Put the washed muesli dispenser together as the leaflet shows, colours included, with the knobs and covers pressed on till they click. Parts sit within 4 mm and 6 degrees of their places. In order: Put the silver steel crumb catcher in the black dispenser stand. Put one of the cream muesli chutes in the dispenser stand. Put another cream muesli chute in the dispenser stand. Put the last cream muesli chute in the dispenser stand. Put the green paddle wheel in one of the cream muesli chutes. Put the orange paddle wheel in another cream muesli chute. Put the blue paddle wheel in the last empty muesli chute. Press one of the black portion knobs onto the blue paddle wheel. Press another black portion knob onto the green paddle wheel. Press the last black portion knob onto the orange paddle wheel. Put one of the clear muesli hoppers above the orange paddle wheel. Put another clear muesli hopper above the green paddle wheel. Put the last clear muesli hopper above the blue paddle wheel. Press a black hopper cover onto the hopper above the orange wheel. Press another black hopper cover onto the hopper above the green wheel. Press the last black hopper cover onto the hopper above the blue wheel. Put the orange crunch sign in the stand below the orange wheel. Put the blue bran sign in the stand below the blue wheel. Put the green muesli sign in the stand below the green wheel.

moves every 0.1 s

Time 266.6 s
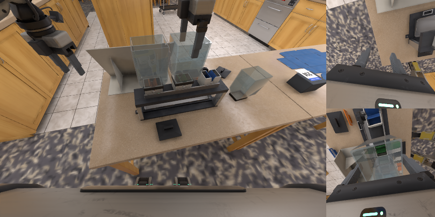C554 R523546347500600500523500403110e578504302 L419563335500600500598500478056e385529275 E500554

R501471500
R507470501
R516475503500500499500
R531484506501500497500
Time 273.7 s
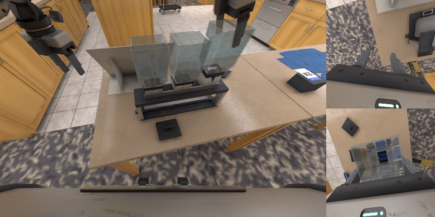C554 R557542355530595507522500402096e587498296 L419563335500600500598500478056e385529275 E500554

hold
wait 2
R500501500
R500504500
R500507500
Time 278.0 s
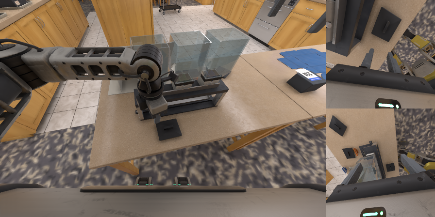C554 R584525337500600500522500403110e611494274 L494589303500600499546499411038e424537303 E500554

L529544509501513499500
L526542509501512499500
L522538508501510499500
L514528505500506500500
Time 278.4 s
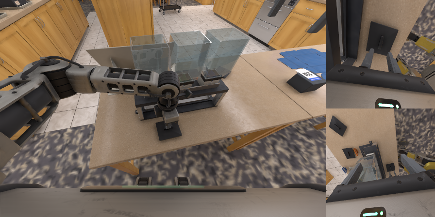C554 R584525337500600500522500402110e611494274 L507609306500600500527500404037e435546304 E500554

L506517503500503500500
L502508502
hold
hold
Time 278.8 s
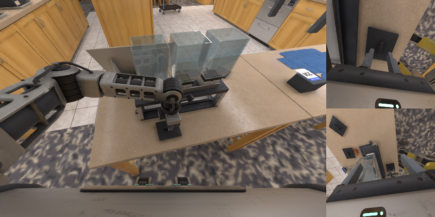C554 R584525337500600500522500402110e611494274 L509613307500600500525500403037e437548304 E500554

hold
L499508501
L499516501500501500500
L499522500
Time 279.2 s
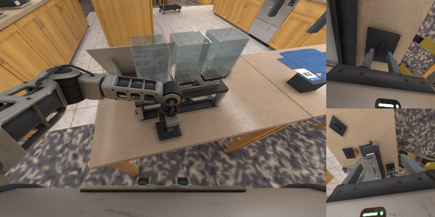C554 R584525337500600500522500402110e611494274 L508618307500600500524500403037e437550303 E500554

L500522500
L500516500
L500508500
L500503500
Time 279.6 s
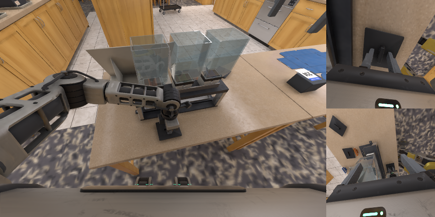C554 R584525337500600500522500402110e611494274 L508624307500600500524500403037e438553302 E500554

hold
hold
L500500500500500500463
hold
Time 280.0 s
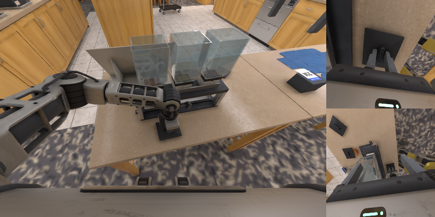C554 R584525337500600500522500402110e611494274 L508624307500600500524500403011e438553302 E500554

hold
hold
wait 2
L500494500
L500486500
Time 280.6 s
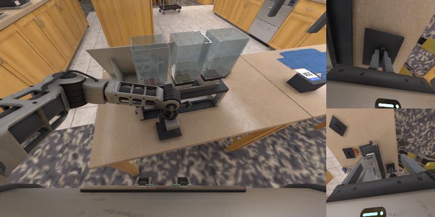C554 R584525337500600500522500402110e611494274 L508622307500600500524500403011e438553302 E500554

L499474501
L499464501
L499455501
L499450501500500500500
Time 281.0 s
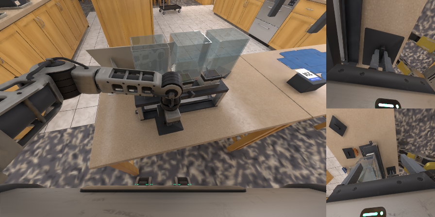C554 R584525337500600500522500402110e611494274 L508606308500600500524500403011e436546304 E500554

L499447502
L499447502
L499447502
L499447502
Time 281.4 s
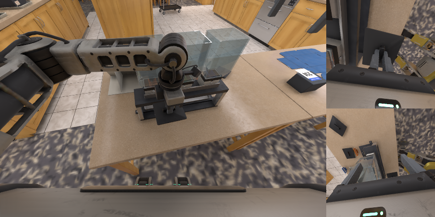C554 R584525337500600500522500402110e611494274 L508583309500600500524500403011e435534306 E500554

L499447502500501500500
L499447502e503466500
L499447502e502458498
L499447502e502453495
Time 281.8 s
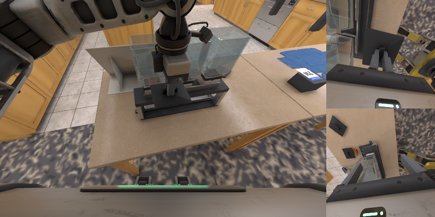C554 R584525337500600500522500403110e611494274 L507559309500600500523500403011e436520306 E500554

L499447502e502454492
L499448502e503457489
L499448503e504458487
L498449504e503456483
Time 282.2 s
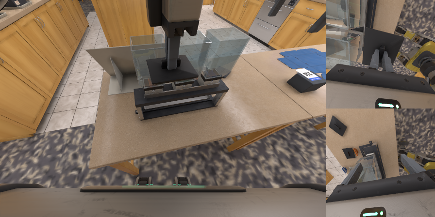C554 R584525337500600500522500403110e611494274 L507537311500600500523500403011e437500302 E500554

L494458511500501501500e501462482
L489469521e499476487
L483483533500500500500e495489493
L478494541e494495496
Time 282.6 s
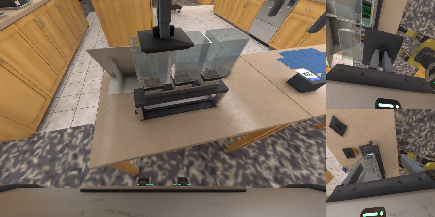C554 R584525337500600500522500402110e611494274 L501525321500600500522500403011e436489296 E500554

L476500545e495502500
L476502544e498507504
L481507535e499509505
L487512525e499509505
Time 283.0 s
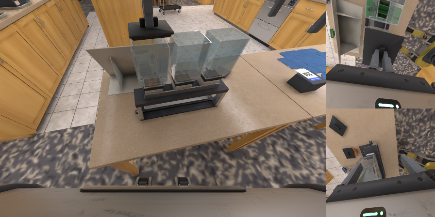C554 R584525337500600500522500402110e611494274 L492527337500600500522500403011e435491297 E500554

L493513513e498507503
L498511505
hold
hold
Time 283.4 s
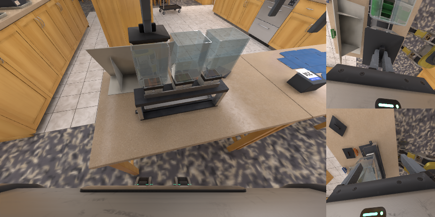C554 R584525337500600500522500402110e611494274 L491531340500600500523500403011e435493298 E500554

L500500499
hold
hold
L499502500
L499505500
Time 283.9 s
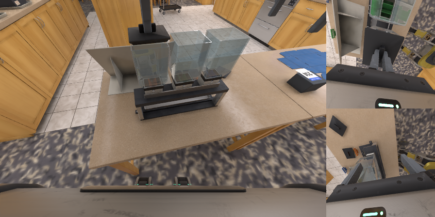C554 R584525337500600500522500402110e611494274 L490531340500600500522500403011e434493298 E500554

L499509500
L500511500
L500511500
L500510500
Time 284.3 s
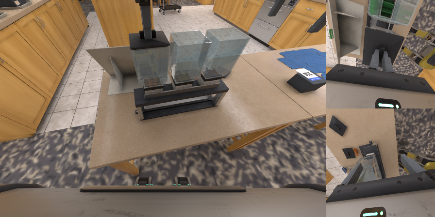C554 R584525337500600500522500402110e611494274 L490535340500600500522500403011e433495299 E500554

L500510500
L500514501
L500516501
L500518501
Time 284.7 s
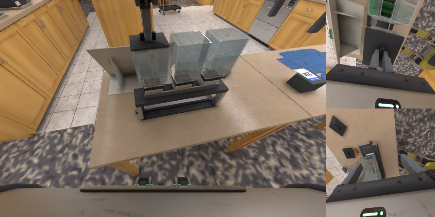C554 R584525337500600500522500402110e611494275 L490536340500600501523501403011e433496299 E500554

hold
hold
L500514501
L500511501
L500506501499501500500
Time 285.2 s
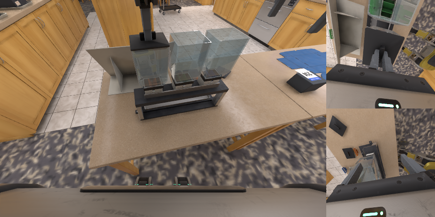C554 R584525337500600500522500402110e611494275 L490536340500600501523501403011e432496299 E500554

L500501501
L500498500
L500495500
L500494500
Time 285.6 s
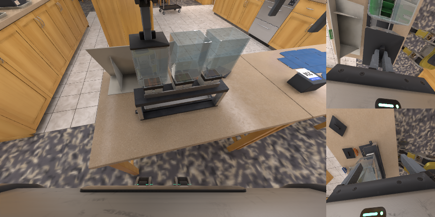C554 R584525337500600500522500402110e611494274 L490535340500600500522500402011e433495299 E500554

hold
hold
hold
L500502499
L500505499
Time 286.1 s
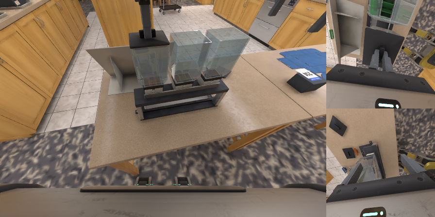C554 R584525337500600500522500402110e611494274 L490535340500600500522500402011e433495299 E500554

L500504500
L500502500500500500516
hold
hold
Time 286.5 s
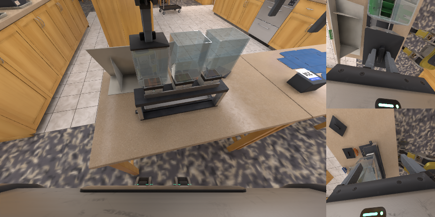C554 R584525337500600500522500402110e611494274 L490536340500600500522500402027e432496299 E500554

hold
hold
L500500500
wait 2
L500495500
L499489500
L496482498
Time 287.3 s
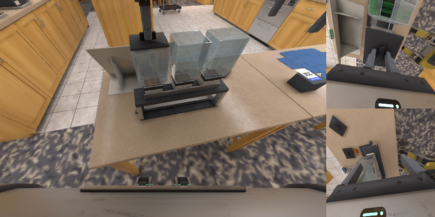C554 R584525337500600500522500402110e611494274 L490534340500600500522500402027e433495299 E500554

L491478495
L479482490
L468489484
L459495480e459493481
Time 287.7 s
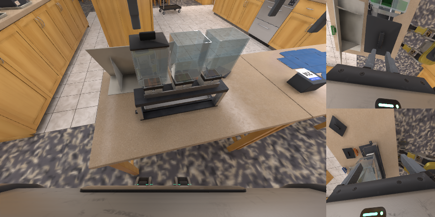C554 R584525337500600500522500402110e611494274 L482526335500600500522500402027e425492295 E500554

L455499478e456492476
L454501477e456499475
L456504478e459507477
L462514482e464512480
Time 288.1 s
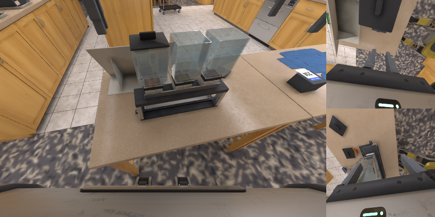C554 R584525337500600500522500402110e611494274 L463527326500600501522501402027e407492284 E500554

L469525486
L478538489
L483546492
L486549493
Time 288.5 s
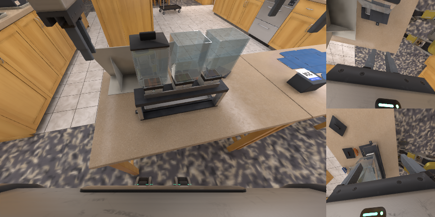C554 R584525337500600500522500402110e611494274 L452542321500600500522500402027e395500279 E500554

L486549493
L486549493
L486549493
L487547494
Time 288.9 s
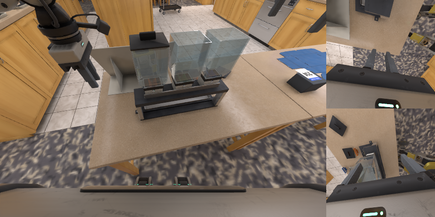C554 R584525337500600500522500402110e611494274 L446563318500600500522500402027e388511275 E500554

L488543494
L491531495
L495519497
L498508499
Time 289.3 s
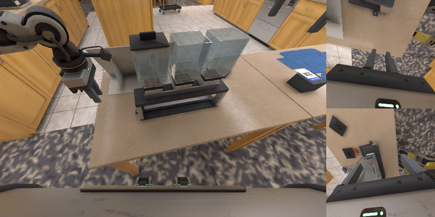C554 R584525337500600500522500402110e611494274 L442577316500600500522500402027e385517272 E500554

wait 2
L500500500
hold
B498500502
B493500509
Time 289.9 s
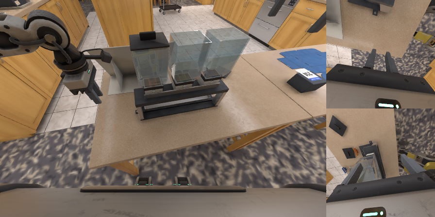C554 R584525337500600500522500402110e611494274 L442578315500600500522500402027e384517272 E500554

B485500520
L499499499500499500500 B477499531
B469499541
R499499499 L499499499 B463498550
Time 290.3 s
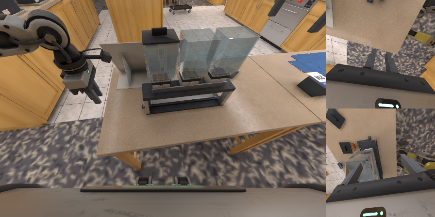C554 R584525337500600500522500403110e611494274 L442578315500600500522500403027e384517272 E500554

B457498558
R499500500 B452497565
L500500499 B447497570
B444496575
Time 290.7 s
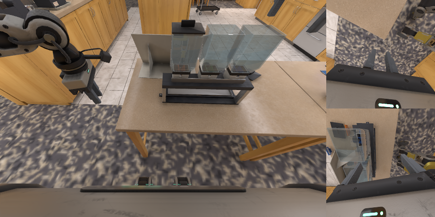C554 R584525337500600500522500402110e611494274 L442578315500600500522500403027e384517272 E500554

R500499499500499500500 L500500499 B441496578
B440495580
R500500500 B440495581
B441496580
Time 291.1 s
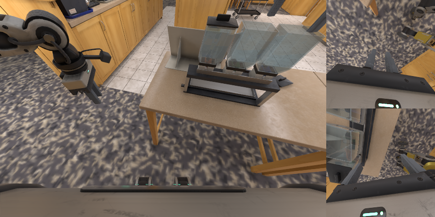C554 R584525337500600500523500403110e611494275 L442578315500600500522500403027e384517272 E500554

B443496577
B446496572
B450497567
B455498561
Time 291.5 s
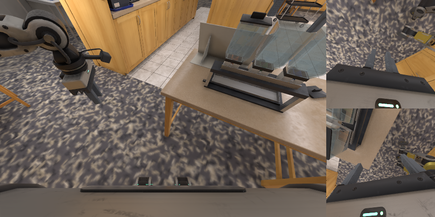C554 R584525337500600500523500403110e611494275 L442578315500600500522500403027e384517272 E500554

B461498553
R501500500 B467498544
R502501500 L501500501 B474499535
L501500501 B482500525
